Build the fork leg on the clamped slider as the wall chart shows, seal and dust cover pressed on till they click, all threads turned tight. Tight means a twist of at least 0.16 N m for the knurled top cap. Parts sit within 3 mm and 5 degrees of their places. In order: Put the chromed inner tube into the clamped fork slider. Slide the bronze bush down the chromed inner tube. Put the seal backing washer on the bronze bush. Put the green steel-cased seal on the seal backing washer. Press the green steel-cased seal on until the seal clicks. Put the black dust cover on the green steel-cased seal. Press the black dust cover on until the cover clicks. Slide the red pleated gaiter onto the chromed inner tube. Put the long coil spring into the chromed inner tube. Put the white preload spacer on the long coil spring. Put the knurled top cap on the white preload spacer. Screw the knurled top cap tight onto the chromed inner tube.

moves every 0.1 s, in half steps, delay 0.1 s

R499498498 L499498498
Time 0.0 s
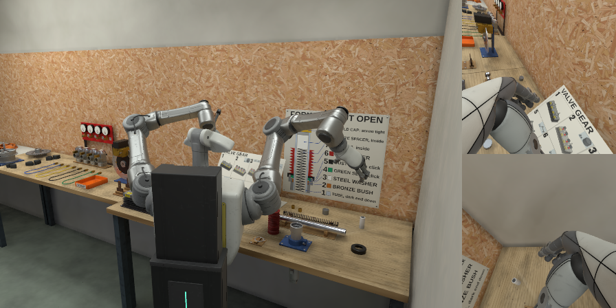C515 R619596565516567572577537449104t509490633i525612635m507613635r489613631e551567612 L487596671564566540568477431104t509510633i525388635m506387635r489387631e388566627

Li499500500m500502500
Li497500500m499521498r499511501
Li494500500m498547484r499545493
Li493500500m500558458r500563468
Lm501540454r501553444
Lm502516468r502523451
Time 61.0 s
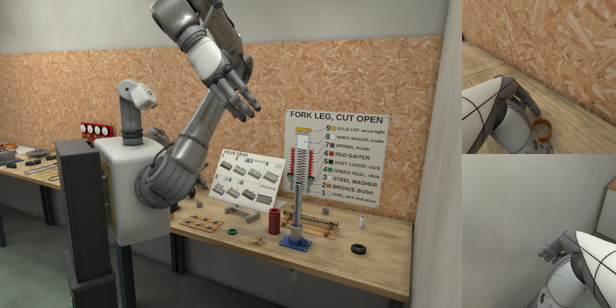C515 R509513428565567535511537408104t509490633i525612635m507613635r489613631e501499506 L457679737547583529552500415030t513481634i517417636m507453580r489456571e401584650

Lt501497500i500505500
Li500505500
Lt501496500i500505500
Lt501496500i500505500
Lt501496500i500505500
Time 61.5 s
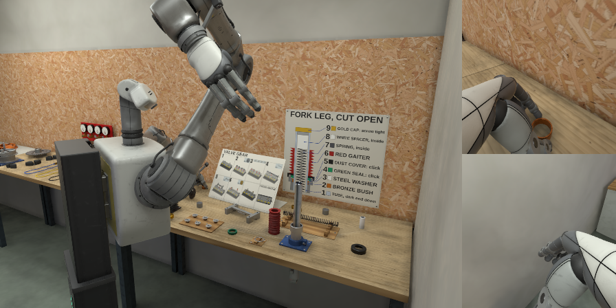C515 R509513428565567535511537408104t509490633i525612635m507613635r489613631e501499506 L457679737547583529552500415021t514476634i517424636m507453580r489456571e401584650

Lt500500499i500501500
Lt500494498i500507498r500500499
Lt501487497i501513496m500500497r500500497
Lt501482496i502517495
Lt501482496m500500496r500500497
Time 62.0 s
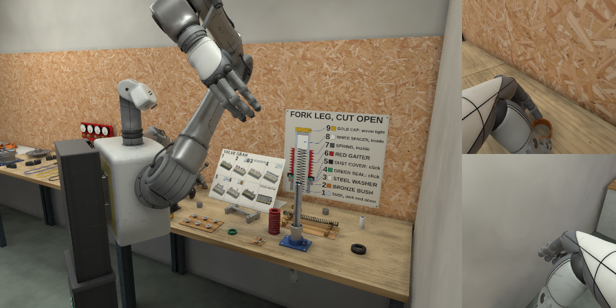C515 R509513428565567535511537408104t509490633i525612635m507613635r489613631e501499506 L457679738547583529553500415019t514475634i516427635m507453578r489456569e401584650

Lt501483496m500500497r500500497
Lt501483496m500500497r500500497
Lt501483496m500500497r500500497
Lt501483496m500500497r500499497
Lt501483496m500500497r500499497
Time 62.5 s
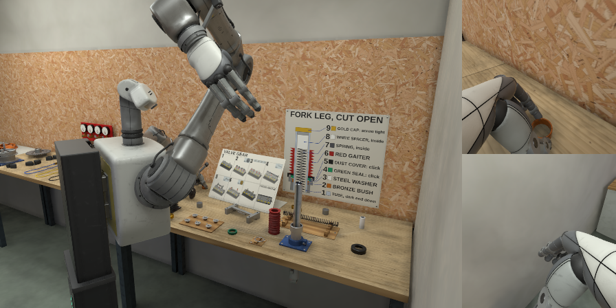C515 R509513428565567535511537408104t509490633i525612635m507613635r489613631e501499506 L457679737547583529552500415018t515474634i516427635m507453573r489456564e401584650

Lt501483496m500500497r500499497
Lt501483496m500500497r500499498
Lt501483496m500499497
Lt501483496r500498499
Lt501483496
L499494496t501483496
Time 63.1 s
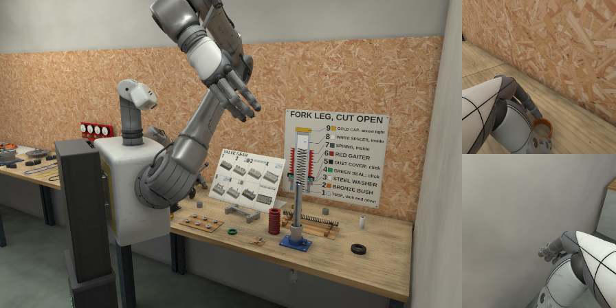C515 R509513428565567535511537408104t509490633i525612635m507613635r489613631e501499506 L457679737547583529553500415019t515474634i516427635m507452568r489454561e401584650

Lt501483496
Lt500483496
L499484494t500483496
L500460490t500483496
L498436473500504500500t500483496
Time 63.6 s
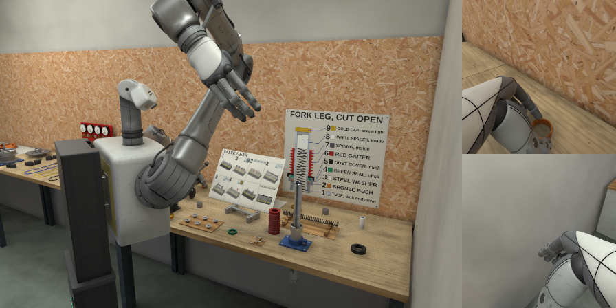C515 R509513428565567535511537408104t509490633i525612635m507613635r489613631e501499506 L457677737547583529553500415019t515474634i516427635m507452568r489453560e401583650

L496424448500512500500t500483496e449430498
L496428423500518500500t500483496e436428493
L498438407500522500500t500483496e435436488
L501444402498524500500t500483496e438444485
L506450399498526500500t500483496e440458483
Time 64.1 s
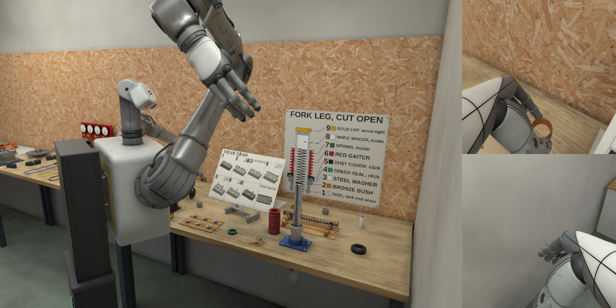C515 R509513428565567535511537408104t509490633i525612635m507613635r489613631e501499506 L456660720551583523541501409019t515474634i516427635m507452568r489453560e386566649

L512450398498528500500t500483496
L514450399498530500500t500483496
L520448400500530500500t500483496
L526448401500530500500t500483496
L535446406498530500500t500483496
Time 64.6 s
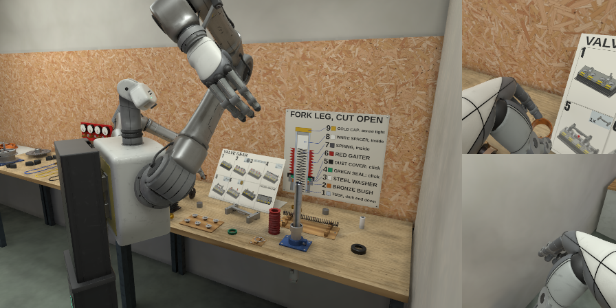C515 R509513428565567535511537408104t509490633i525612635m507613635r489613631e501499506 L460647693555583510517501402019t515474634i516427635m507452568r489453560e371556644

L545446410498530500500t500483496
L553446416498530500500t500483496
L564446423498530500500t500483496
L573448429500528500500t500483496
L582448435500528500500t500483496e536492511
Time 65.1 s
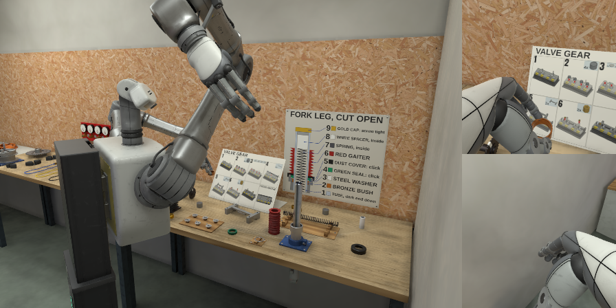C515 R509513428565567535511537408104t509490633i525612635m507613635r489613631e501499507 L474633671555583495491500400019t515474634i516427635m507452568r489453560e367551641

L582452435498528500500t500483496e542492512
L580454433498528500500t500483496e544494513
L577458428500526498500t500483496e551494512
L576462426500522498500t500483496
L575464421500520500500t499483496
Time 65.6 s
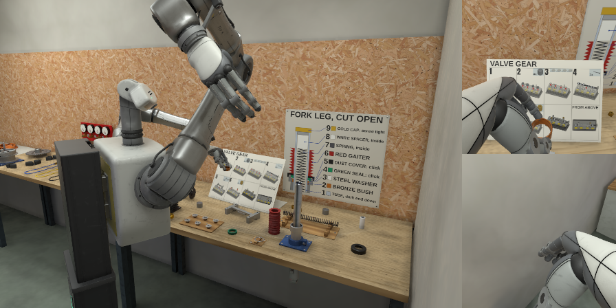C515 R509513428565567535511537408104t509490633i525612635m507613635r489613631e501499506 L495622653553583482468500405019t515474634i516427635m507452568r489453560e378549644

L571466419500518500500t499483496
L570468416498518500500t499483496
L568470416499518498500t499483496e573492505
L566472415500518498500t499483496e576490502
L565470411500518498500t499483496e581490497
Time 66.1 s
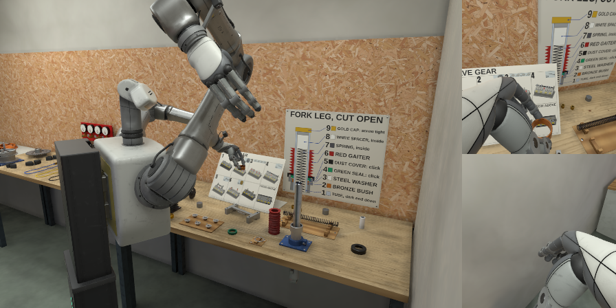C515 R509513428565567535511537408104t509490633i525612635m507613635r489613631e501499506 L514614632549583474453500412019t515474634i516427635m507452568r489453560e395548647

L563472408500518500500t499483496
L561472410500518500500t499483496
L560474407500518500500t499483496
L556474406500516500500t499483496
L556474405500516498500t499483496e584488477
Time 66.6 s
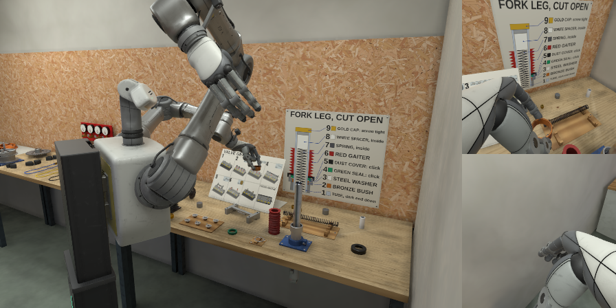C515 R509513428565567535511537408104t509490633i525612635m507613635r489613631e501499507 L530607607544583466439500421019t515474634i516427635m507452568r489453560e416545645

L560476407500516498500t499483496
L566478413498514500500t499483496
L574482423498514500500t499483496
L577484436500512498500t499483496
L571486451500508498500t499483496
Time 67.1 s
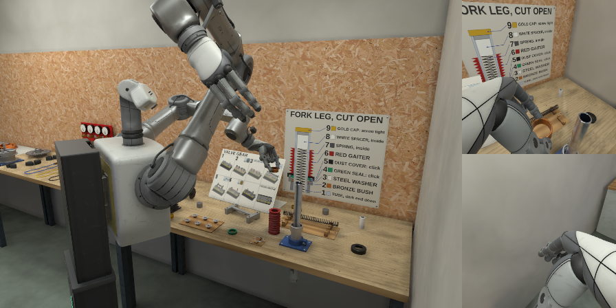C515 R509513428565567535511537408104t509490633i525612635m507613635r489613631e501499506 L548602585539583460429500430019t515474634i516427635m507452568r489453560e438544637

L560490465500506498500t499483496
L547492476500506498500t499483496
L530494487t499483496e529502482
L512496495t499483496
Lt499483496
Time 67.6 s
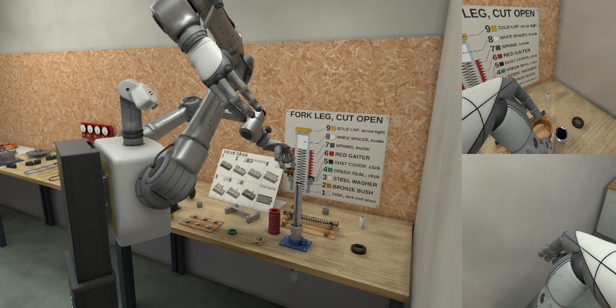C515 R509513428565567535511537408104t509490633i525612635m507613635r489613631e501499506 L561600577537583459425500434019t515474634i516427635m507452568r489453560e452545630

Lt499483496
Lt499483496
Lt499483496
Lt498483496
L496500501t498483496
Lt498483496
Lt498483496
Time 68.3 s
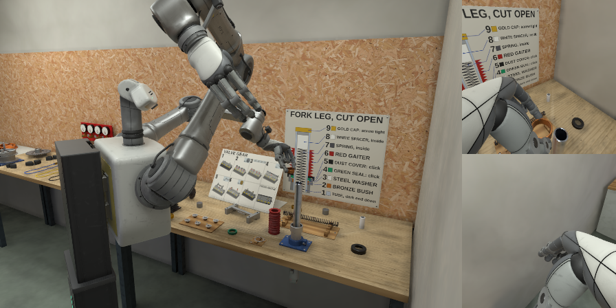C515 R509513428565567535511537408104t509490633i525612635m507613635r489613631e501499506 L561601578537583459425500433019t515474634i516427635m507452568r489453560e452544630

Lt498483496
Lt498483496
L501500496t498483496
L512504486t498483496
L525508475t498483496
L531512466t498483496
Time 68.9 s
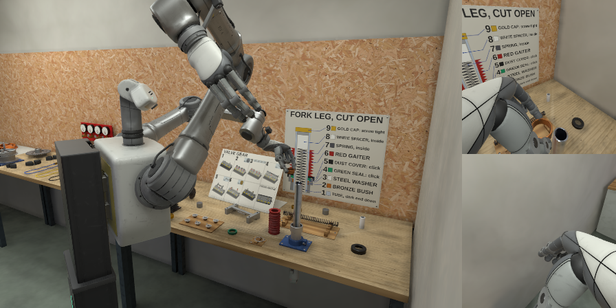C515 R509513428565567535511537408104t509490633i525612635m507613635r489613631e501499506 L562601577537583459425500433019t515474634i516427635m507452568r489453560e453545629

L533516467t498483496
L525520475t498483496
L512524484t498483496
L504524493t498483496
L499524498t498483496
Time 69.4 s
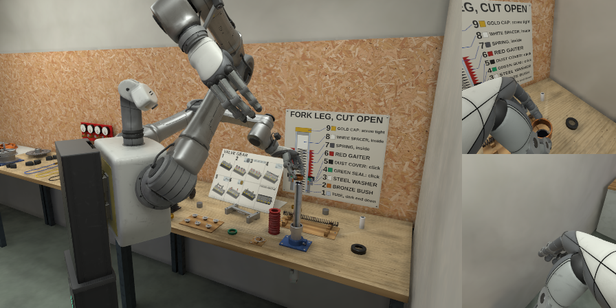C515 R509513428565567535511537408104t509490633i525612635m507613635r489613631e501499506 L569606570537583459425500434019t515474634i516427635m507452568r489453560e462548624

L498524500t498483496
L499522498500500500500t498483496
L499512498t498483496
Lt498483496
L496498499t498483496
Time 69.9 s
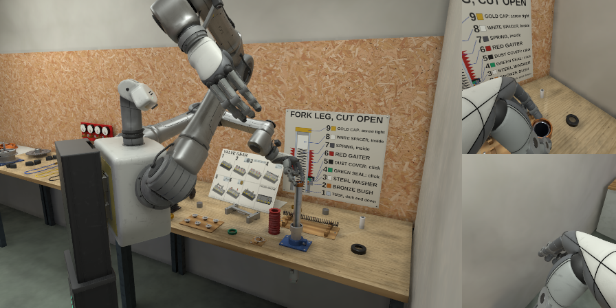C515 R509513428565567535511537408104t509490633i525612635m507613635r489613631e501499506 L569612570537583459425500434019t515474634i516427635m507452568r489453560e463551624

Lt498483496
L496502499t498483496
L498522500t498483496
L498546500t498483496
L498566500t498483496
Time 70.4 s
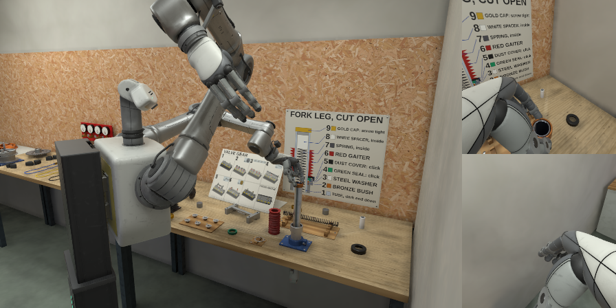C515 R509513428565567535511537408104t509490633i525612635m507613635r489613631e501499506 L569614570537583459425500433019t515474634i516427635m507452568r489453560e463552624

L498576500t498483496
L498582500t498483496
L496582499t498483496e514548495
L496580499t497483496
L496578499t497483496
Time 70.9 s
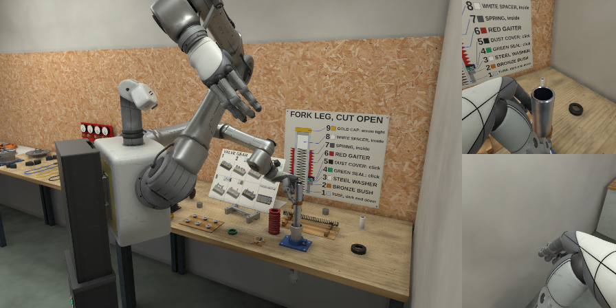C515 R509513428565567535511537408104t509490633i525612635m507613635r489613631e501499506 L569635570537583458425500434019t515474634i516427635m507452568r489453560e466564624

L496576499t497483496
L496570499t497483496
L498554500t497483496
L498538500t497483496
L498518500t497483496
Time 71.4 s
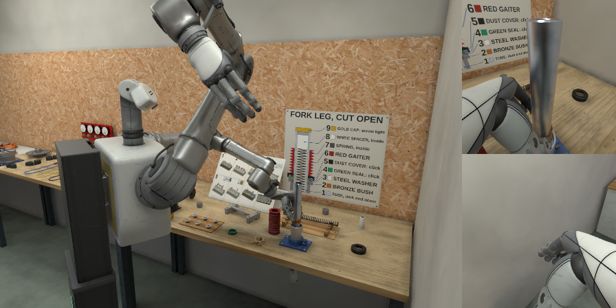C515 R509513428565567535511537408104t509490633i525612635m507613635r489613631e501499506 L569654570537583458425500434019t515474634i516427635m507452568r489453560e468577622

L496506499t497483496
Lt497483496
Lt497483496
Lt498487497i502512497
Lt499496499i501504499
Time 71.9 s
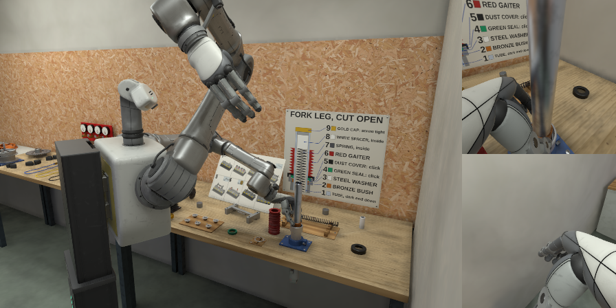C515 R509513428565567535511537408104t509490633i525612635m507613635r489613631e501499506 L569657570537583459425500434019t515474634i516427635m507452568r489453560e469579622

Lt500501500i500499500
L498496500
Lt500501500
Lt500501500i500499500
Lt500503500i500497500
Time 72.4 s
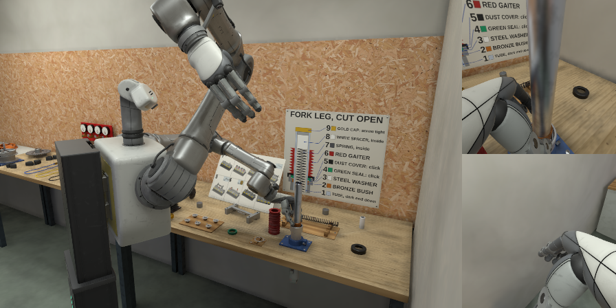C515 R509513428565567535511537408104t509490633i525612635m507613635r489613631e501499506 L569657570537583459425500434022t514476634i517425635m507452568r489453560e469579622

Lt499506500i500492500m500501504r500501503
Lm500502507r500503507
Lm500502508r500503507
Lt500501500m499500507r500502507
Lm499499505
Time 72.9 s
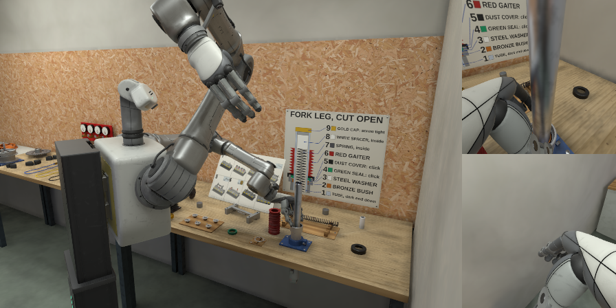C515 R509513428565567535511537408104t509490633i525612635m507613635r489613631e501499506 L569657570537583459425500434030t513482634i516417635m507454574r489456566e469579622

Lr500500503
Lm500500502
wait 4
Rm500499500
Ri497500500m499484499r500491501
Ri494500500m498457486r499460495
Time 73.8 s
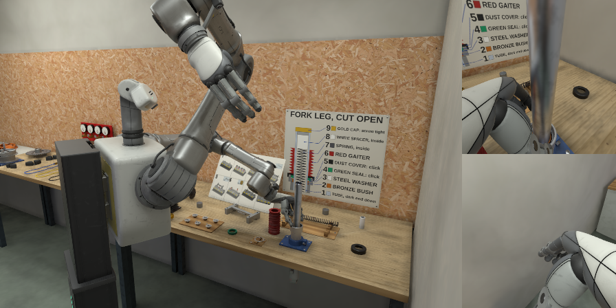C515 R509513428565567535511537408104t509490633i525612635m506612635r489613631e501499506 L569657570537583459425500434031t513482634i517417635m506453580r489456571e469579622

Ri493500499m500442461r500434467
Ri495500499m501455450r500445446
Rm502480462r502474452
Rr501496473
Rm500499495
